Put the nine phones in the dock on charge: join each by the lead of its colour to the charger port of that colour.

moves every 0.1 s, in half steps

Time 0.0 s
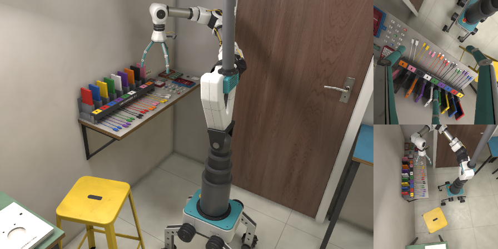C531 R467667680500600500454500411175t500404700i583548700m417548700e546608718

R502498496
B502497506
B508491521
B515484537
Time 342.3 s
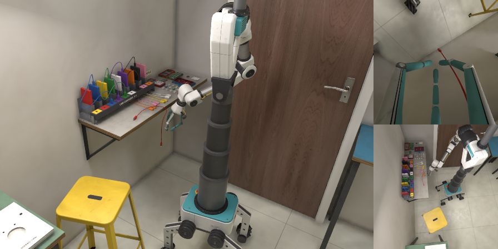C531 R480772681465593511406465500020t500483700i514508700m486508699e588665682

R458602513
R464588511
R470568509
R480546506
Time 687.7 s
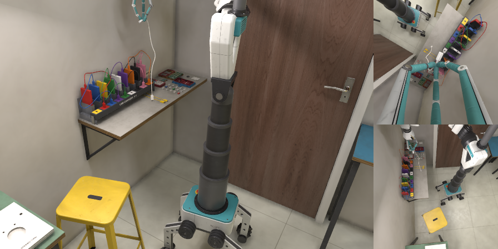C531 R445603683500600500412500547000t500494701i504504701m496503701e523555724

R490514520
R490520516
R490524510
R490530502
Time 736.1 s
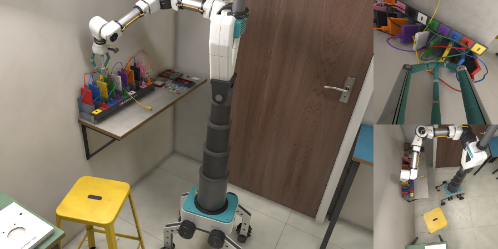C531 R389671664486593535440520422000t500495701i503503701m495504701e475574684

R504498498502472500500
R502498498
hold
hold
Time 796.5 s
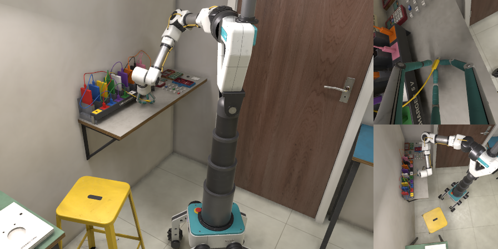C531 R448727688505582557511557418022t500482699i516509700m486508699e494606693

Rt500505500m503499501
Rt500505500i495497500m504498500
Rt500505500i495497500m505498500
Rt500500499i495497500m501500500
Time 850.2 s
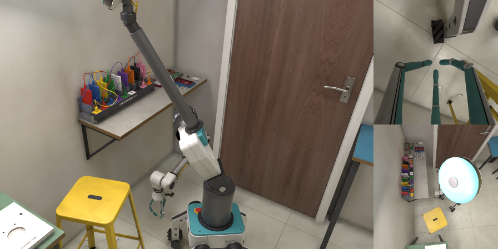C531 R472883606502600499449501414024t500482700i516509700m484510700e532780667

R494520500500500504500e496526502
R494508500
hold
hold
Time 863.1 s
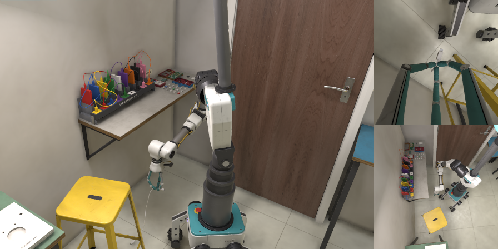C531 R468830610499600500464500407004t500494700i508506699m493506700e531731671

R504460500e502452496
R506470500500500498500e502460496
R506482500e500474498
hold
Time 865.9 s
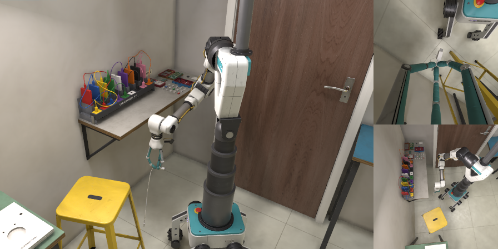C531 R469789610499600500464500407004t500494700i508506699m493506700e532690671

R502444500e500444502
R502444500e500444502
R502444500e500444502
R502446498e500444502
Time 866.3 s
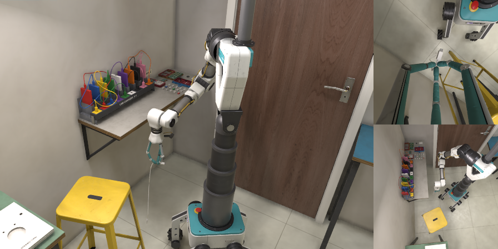C531 R469780610500600500464500407004t500494700i508506699m493506700e532681670

R502446498e500444502
R502446498e500444502
R502444498e500444504
R502446498e500444504
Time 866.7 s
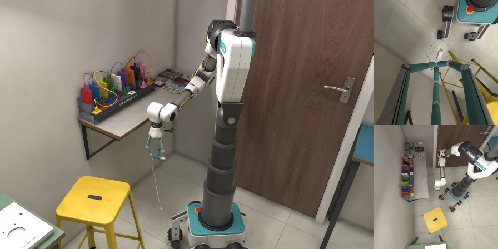C531 R469772610500600500464500407004t500493700i508506699m493506700e531672670

R502448500e500444504
R502454500e500446500
R502462500e500452500
R502472498e500466500
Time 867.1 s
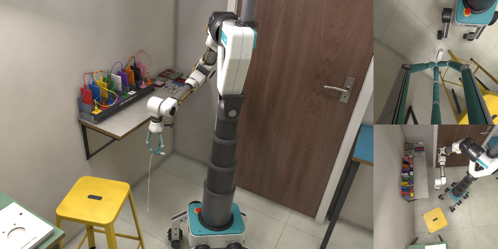C531 R469763610500600500464500407004t500494700i508506699m493506700e531663670

hold
hold
hold
hold
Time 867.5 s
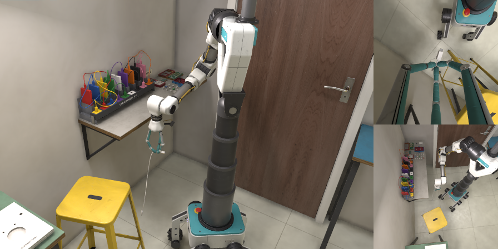C531 R469762610500600500464500407004t500494700i508506699m493506700e531662670

hold
hold
hold
hold
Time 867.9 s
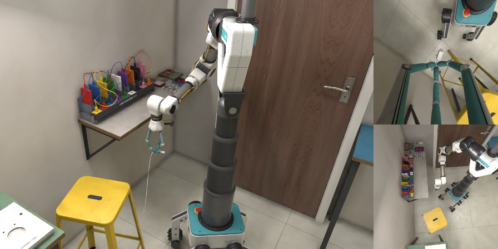C531 R469762610500600500464500407004t500494700i508506699m493506700e531662670

hold
hold
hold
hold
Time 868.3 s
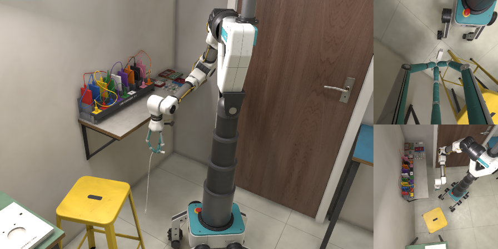C531 R469762610500600500464500407004t500494700i508506699m493506700e531661670

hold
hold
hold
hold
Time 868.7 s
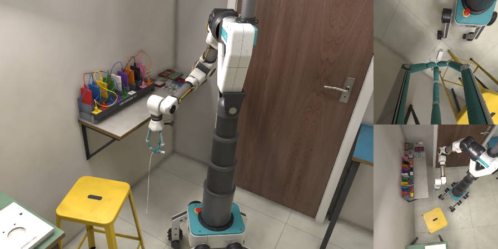C531 R469762610500600500464500407004t500494700i508506699m493506700e531661670

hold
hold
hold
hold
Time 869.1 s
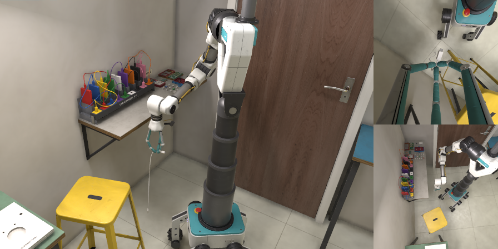C531 R469762610500600500464500407004t500494700i508506699m493506700e531661670

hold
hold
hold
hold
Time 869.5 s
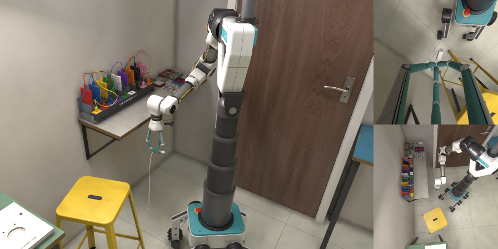C531 R469762610500600500464500407004t500494700i508506699m493506700e531661670

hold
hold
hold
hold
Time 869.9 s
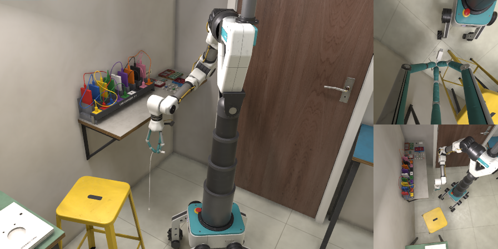C531 R469762610500600500464500407004t500494700i508506699m493506700e531661670

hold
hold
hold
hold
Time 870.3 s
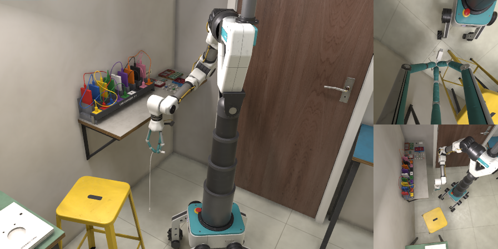C531 R469762610500600500464500407004t500494700i508506699m493506700e531661670

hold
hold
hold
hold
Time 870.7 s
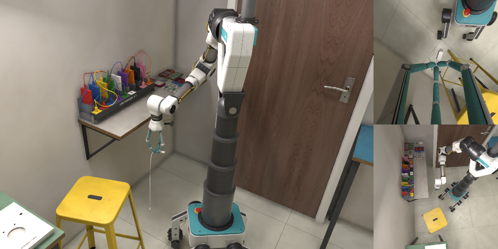C531 R469762610500600500464500407004t500494700i508506699m493506700e531661670

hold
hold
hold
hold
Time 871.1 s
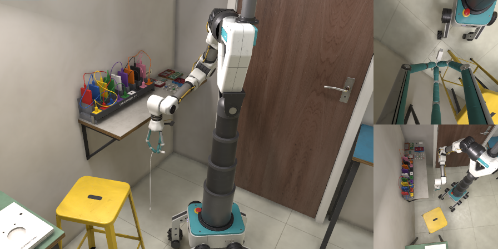C531 R469762610500600500464500407004t500494700i508506699m493506700e531661670

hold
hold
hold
B500500496
B500500484
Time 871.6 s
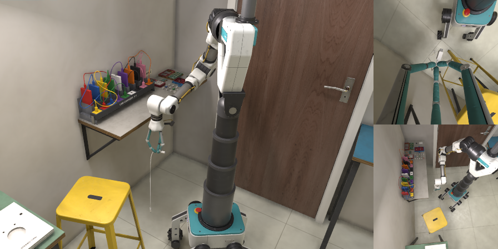C531 R469762610500600500464500407004t500494700i508506699m493506700e532661670

B500500466
B500500451
B500500440
B500500435
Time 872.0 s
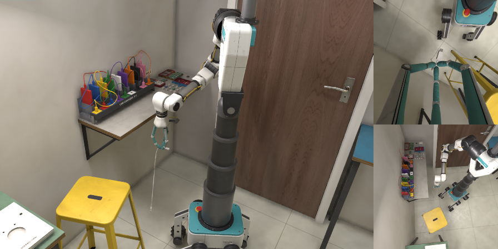C531 R477762621500600500451500413004t500494700i508506699m493506700e547661672

B500501435
B500501441
B500500452
R500498496502500500500 B500500467
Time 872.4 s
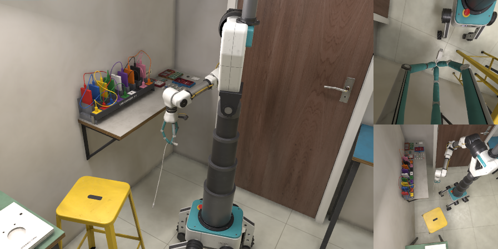C531 R488762634500600500437500423004t500494700i508506699m493506700e566661671

R500498498 B500500484
hold
hold
B500500500
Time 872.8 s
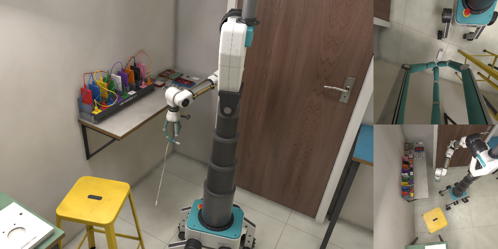C531 R490762636500600501434501424004t500494700i508506699m493506700e569662671

hold
hold
hold
R500494498
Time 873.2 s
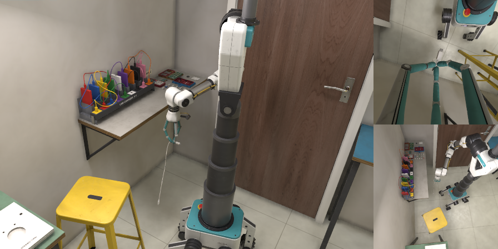C531 R490762636500600501434501425004t500494700i508506699m493506700e569662671

R496478492502506500500
R492458486502512500500
R485432476504518500500
R481412472504524500500
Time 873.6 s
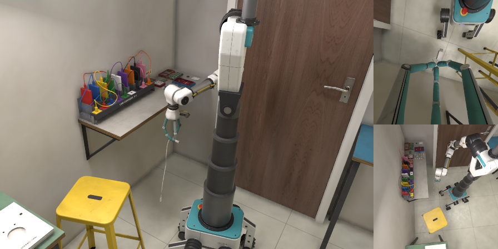C531 R489758634500600501431501427004t500494700i508506699m493506700e569662670

R477398467504528500500
R477392465506530498500
R475390463506530498500
R475388463506530498500
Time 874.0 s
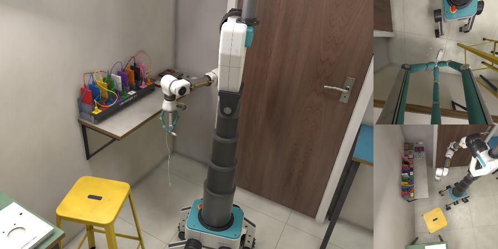C531 R485739629501600504419503441004t500494700i508506699m493506700e565664667

R477390463506530498500
R477390463506532498500e443514477
R475390463506532500500e424496500
R473390463506530500500e403470530
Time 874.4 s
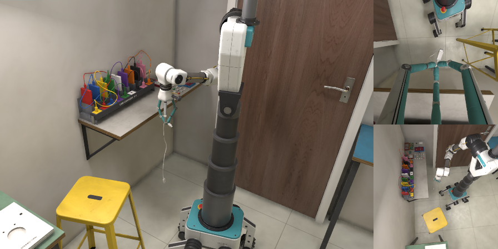C531 R481721623503600507410505457004t500494700i508506699m493506700e555667663

R473390463506530500500e380434563
R475390465506530498500e364404581
R479390467504530498500e362386579
R481390470504530498500i494496498e370382565
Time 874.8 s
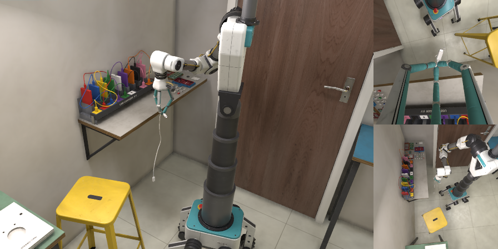C531 R476702617503599510404506473004t500494700i508506699m493506700e533654674

R483388472502530498500t500507497i493496497m508494496e385384549
R483388474502530498500t500508497i492495497m509493496e397386536
R485388476502528500500m510493496e411392526
R484392480502526500500m509493496e426398520
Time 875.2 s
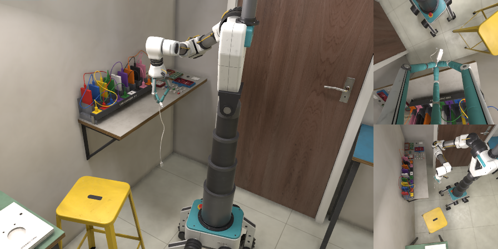C531 R472684613505599511401507490004t500494700i508505699m494505700e514636680

R486394482500524500500t500506498i495496498m507494497e438404517
R488394486500524502500e448400517
R488394488500522502500e455390523
R490394490500522502500e463380525
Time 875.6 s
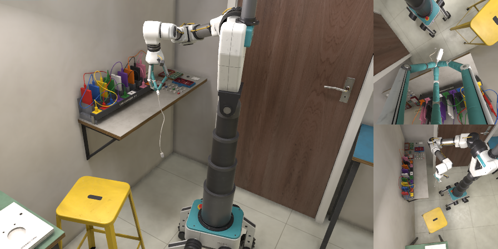C531 R470666611506599511400505504004t500493700i508505699m493505700e503619682

R490394492500522502500e471368525
R492394494498522504500e482364520
R492394494500520504500e490362518
R492394494498520504500e500364514
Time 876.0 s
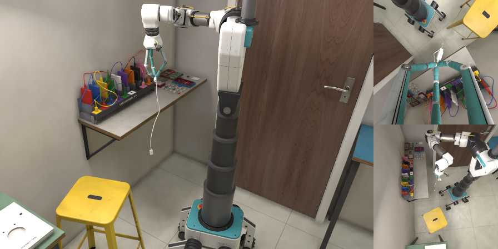C531 R468649610505599510401503516004t500493700i508505699m493505700e498596685

R492394492498520504500e506364508
R492394492498522504500e514366504
R492394494500522504500e520368500
R492398494500520502500e526376499
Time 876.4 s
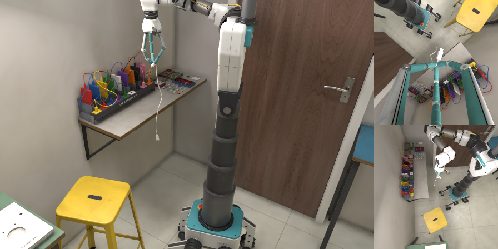C531 R466631610503600509404501528004t500493700i508505699m493505700e499573685

R494426494500514502500e522416499
Re516458502
hold
hold
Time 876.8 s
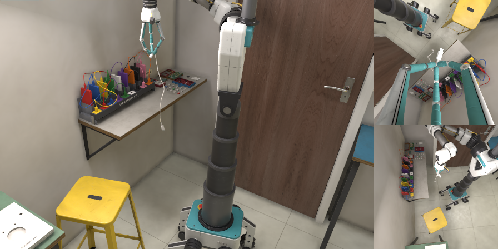C531 R465622609503600509406500534004t500493700i508505699m493505700e501562684

hold
hold
hold
hold
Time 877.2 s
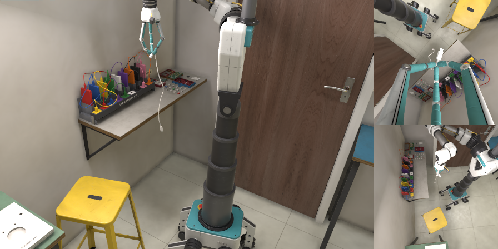C531 R465622609503600509406500534004t500493700i508505699m493505700e501562684

R502498494
hold
hold
hold
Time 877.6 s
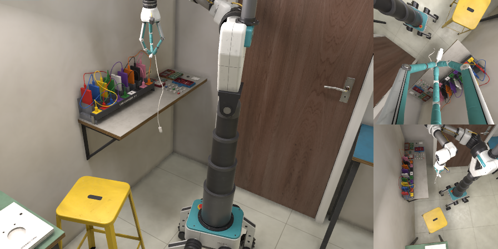C531 R465622609503600509406500534004t500493700i508505699m493505700e501562684

hold
hold
hold
hold
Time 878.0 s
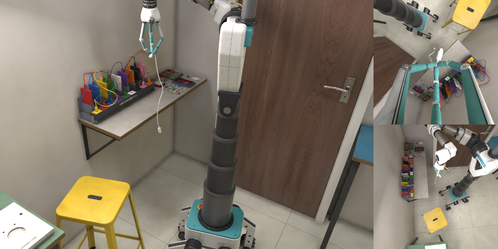C531 R465622609503600509406500534004t500493700i508505699m493505700e501562684

R498464496500506502500e510476500
R494430494500514504500e520442494
R492402494500518504500e526426493
R494398496500520504500e528430491
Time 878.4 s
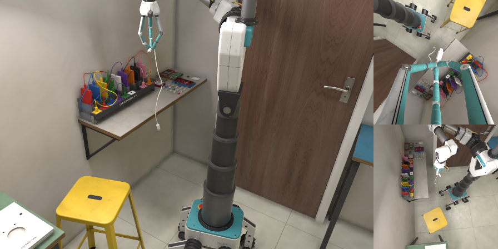C531 R464614609502600508408499540004t500493700i508505699m493505700e502554683

R492400510500520504500e540430497
R487408528498518504500e548442507
R487428552498514506500e553468523
R488452568498510506500e555494535
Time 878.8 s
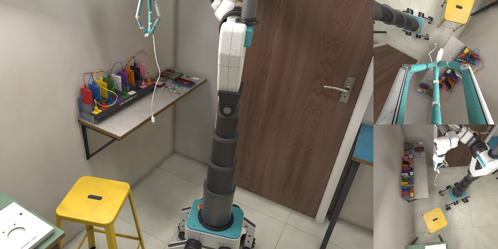C531 R462598613500600507413497549004t500493700i508505699m493505700e509544683

R488476582e563504543
R488490588500502504500e563510543
R490498588500500504500e561520545
R490500588498500504500e555532545
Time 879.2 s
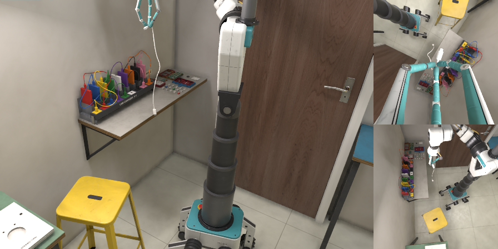C531 R459596627498600506414495551004t500493700i508505699m493505700e519545689

R492502588498500504500e551538543
R492504590e551540541
R496504588500500504500e551538537
R500504586
